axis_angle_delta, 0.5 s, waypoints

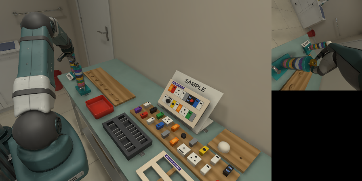R 412 641 224, 43 1 -90, -2 100 0, 15, tips 15 26 124, 15 68 125, 7 45 63. Base. Camera 71 -412 718, 52 63 -58, 76 -65 -1

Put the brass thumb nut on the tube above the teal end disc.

position: 0.0 -0.1 -0.7; rotation: -0.10 0.73 -0.67 1.5; gripper: 0.0; thumb: 0.1 0.9 -0.2; index: 0.1 -0.9 -0.2; middle: 0.0 0.0 0.0
base: 0.0 0.0 0.0
